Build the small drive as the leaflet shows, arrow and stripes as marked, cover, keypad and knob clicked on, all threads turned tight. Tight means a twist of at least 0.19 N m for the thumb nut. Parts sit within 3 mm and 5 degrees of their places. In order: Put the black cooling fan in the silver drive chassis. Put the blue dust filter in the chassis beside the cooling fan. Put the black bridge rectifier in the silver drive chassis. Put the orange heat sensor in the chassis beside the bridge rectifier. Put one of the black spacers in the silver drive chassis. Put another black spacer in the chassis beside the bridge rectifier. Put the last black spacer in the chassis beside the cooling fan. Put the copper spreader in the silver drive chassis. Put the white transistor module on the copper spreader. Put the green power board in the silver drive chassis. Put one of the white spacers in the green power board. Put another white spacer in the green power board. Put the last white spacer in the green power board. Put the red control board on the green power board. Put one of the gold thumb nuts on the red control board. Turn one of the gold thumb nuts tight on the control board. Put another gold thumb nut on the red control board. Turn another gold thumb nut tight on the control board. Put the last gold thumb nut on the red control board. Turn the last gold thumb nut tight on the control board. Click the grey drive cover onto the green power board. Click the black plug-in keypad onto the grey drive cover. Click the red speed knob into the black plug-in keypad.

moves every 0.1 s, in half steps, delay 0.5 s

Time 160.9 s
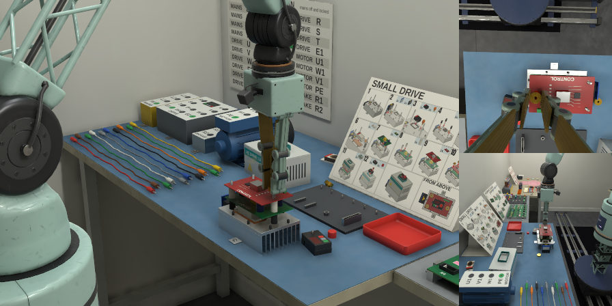C520 R521646605500600500453500588023e486455566

R500512500
hold
hold
R500502500500534500500
R500502500500570500500
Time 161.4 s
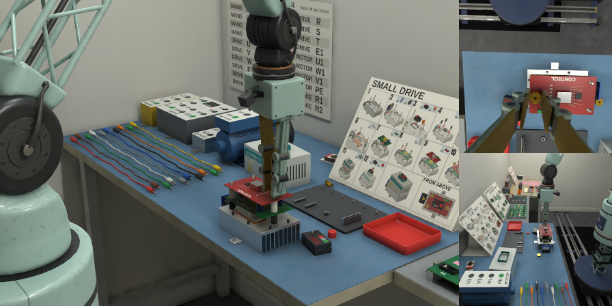C520 R521647605500600500453500588023e487456567

R500502500500580500500
R500502500500580500500
R500502500500582500500
R500502500500580500500
R500502500500580500500
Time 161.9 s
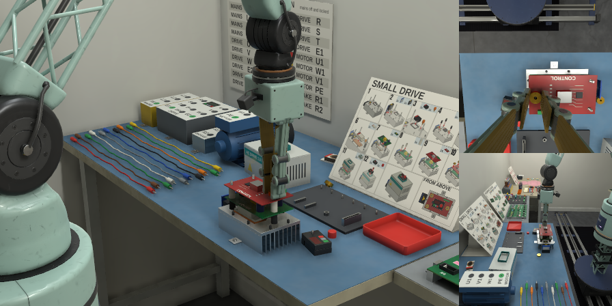C520 R521648605500600500470500595023e488457568

R500502500500580500500
R500502500500580500500
R500502500498580501500
R500502500500580500500
R500502500500580500500
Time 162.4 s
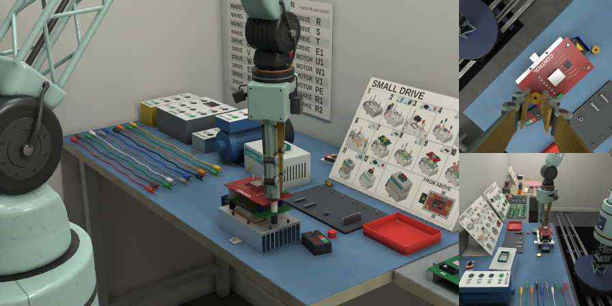C520 R521648605500600500538499593023e487457568

R500502500500580500500
R500502500500580500500
R500502500501580502500
R500502500500580500500
R500502500500580500500
